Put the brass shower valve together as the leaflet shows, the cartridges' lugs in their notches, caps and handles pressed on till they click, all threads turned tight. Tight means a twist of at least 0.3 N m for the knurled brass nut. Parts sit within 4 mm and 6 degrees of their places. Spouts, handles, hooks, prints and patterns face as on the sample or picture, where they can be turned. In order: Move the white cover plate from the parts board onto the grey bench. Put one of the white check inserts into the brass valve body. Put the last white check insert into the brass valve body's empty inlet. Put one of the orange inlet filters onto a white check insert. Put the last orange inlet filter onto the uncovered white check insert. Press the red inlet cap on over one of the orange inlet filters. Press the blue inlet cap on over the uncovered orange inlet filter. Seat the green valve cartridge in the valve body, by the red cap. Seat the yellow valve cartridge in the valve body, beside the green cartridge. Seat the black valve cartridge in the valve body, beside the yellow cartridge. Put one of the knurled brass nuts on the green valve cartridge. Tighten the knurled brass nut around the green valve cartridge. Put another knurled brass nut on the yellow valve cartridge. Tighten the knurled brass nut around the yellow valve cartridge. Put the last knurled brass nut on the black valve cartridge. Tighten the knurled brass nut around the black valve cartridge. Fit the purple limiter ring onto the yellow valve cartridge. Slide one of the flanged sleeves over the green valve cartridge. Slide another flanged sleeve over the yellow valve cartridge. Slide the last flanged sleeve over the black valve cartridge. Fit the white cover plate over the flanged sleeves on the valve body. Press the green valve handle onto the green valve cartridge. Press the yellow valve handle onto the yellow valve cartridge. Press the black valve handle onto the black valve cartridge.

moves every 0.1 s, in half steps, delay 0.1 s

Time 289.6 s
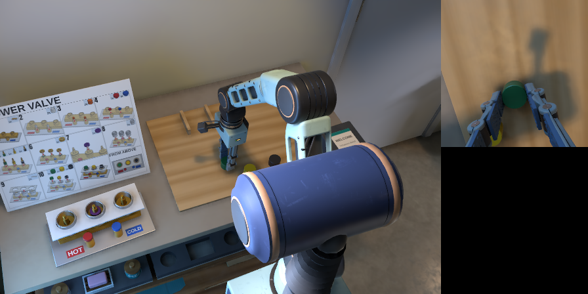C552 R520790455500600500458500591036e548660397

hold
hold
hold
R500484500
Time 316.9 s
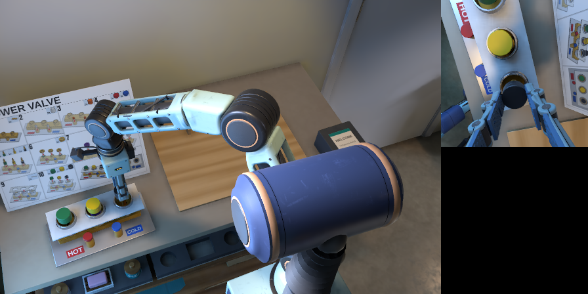C552 R446767412500600501459499591035e522662383

R500506500
R500506500
R500506500
R500508500
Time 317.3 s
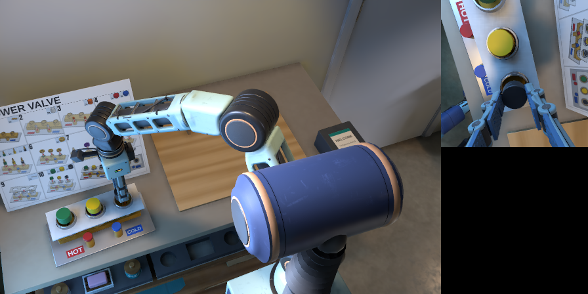C552 R446768412500600501459499591035e521663383

R500510500
R500510500
R500510500
R500512500
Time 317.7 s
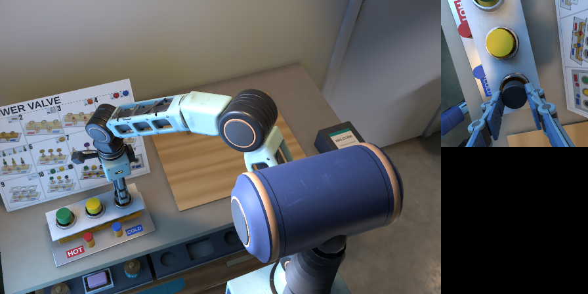C552 R446770412500600501459499591035e521663384

R500512500
R500512500
R500516500
R500520500
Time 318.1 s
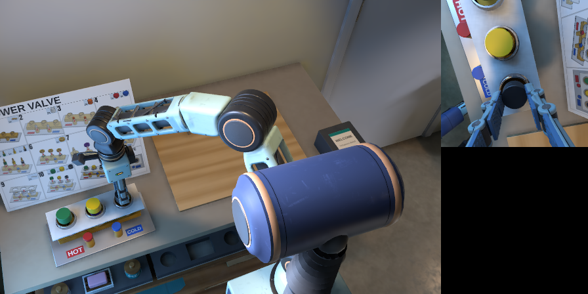C552 R446771412500600501459499591035e520663384

R500524500
R500530500
R500534500
R500540500
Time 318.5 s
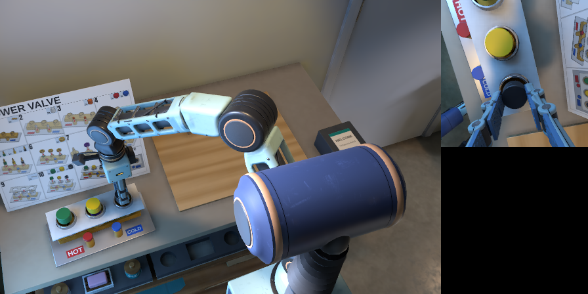C552 R446771412500600501459499591035e520664384

R500542500
R496504502
R498504501
hold
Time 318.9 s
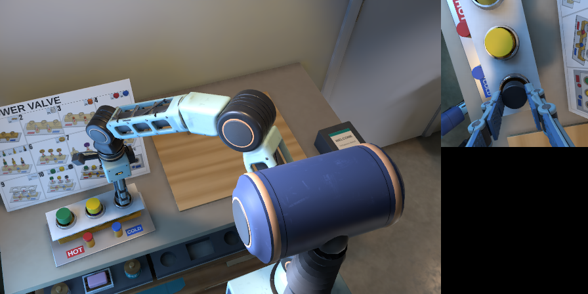C552 R446771412501600500459500591035e520664384

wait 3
R500502500
R500500500
hold
hold
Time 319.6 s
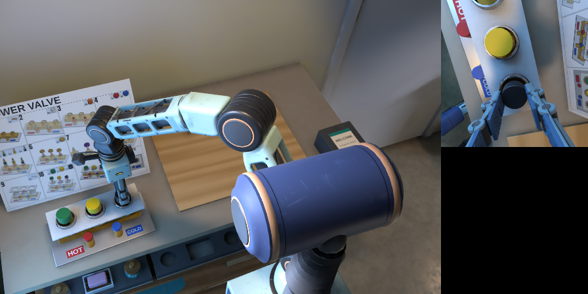C552 R446771412500600500459500591035e520664384

R500500500500500500513
hold
hold
R500500500
R500490500
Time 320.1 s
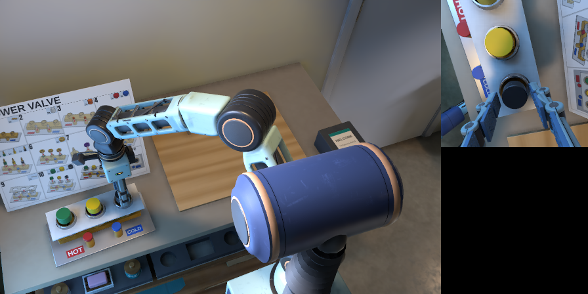C552 R446771412500600500459500591048e520664384

R500476500
R500452500
R500424500
R507404495500500500540
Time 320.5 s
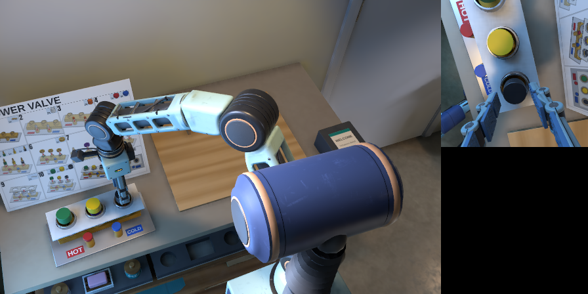C552 R446766412500600500459500591049e522662383

R518400491500500500540
R532404483500500500540
R542416476500500500540
R543432478499500498538
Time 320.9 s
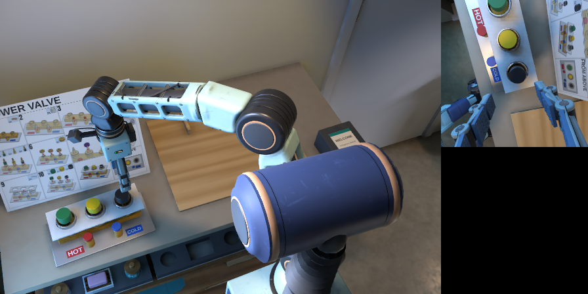C552 R450745409500600501459499591073e530656377

R532454483
R518476491
hold
hold
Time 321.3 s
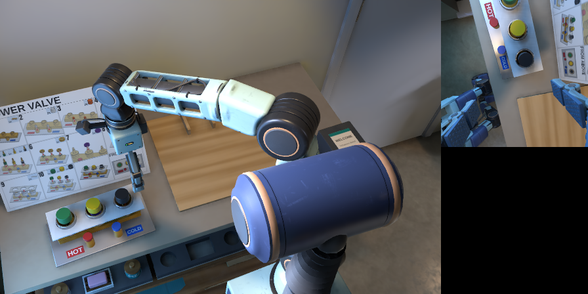C552 R457734406500600501459500591110e537652371

R500502500
hold
hold
hold
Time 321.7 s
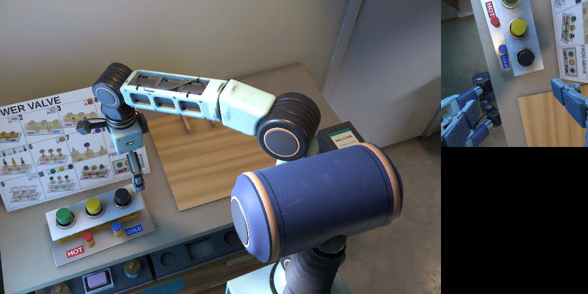C552 R457734405501600500459500591110e537652371

hold
hold
hold
hold
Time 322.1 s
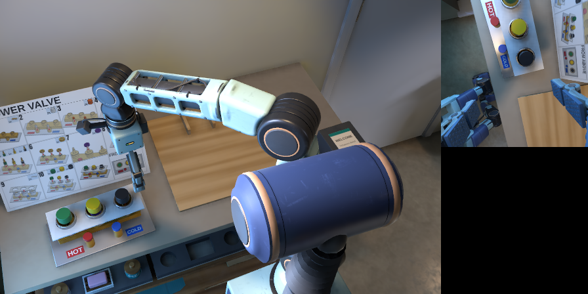C552 R457734405501600500459500591110e537652371

hold
hold
hold
hold
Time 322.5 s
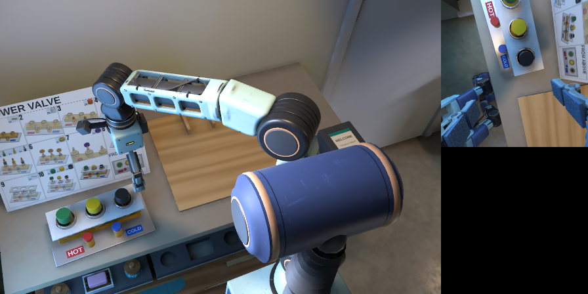C552 R457734405501600500459500591110e537652371

done
